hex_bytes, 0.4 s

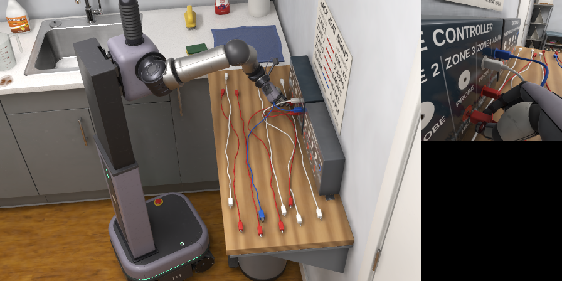R 235 1279 1586, 69 72 5, 7 0 -100, 3, tips 12 28 105, 14 50 106, 5 38 53, -9 36 47. Base. Camera 1328, -4 68 73, 100 5 0

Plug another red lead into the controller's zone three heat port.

8457EC84480F7FA7F2FFF80F83C7E980A7C97F18008007F2800800800800800800
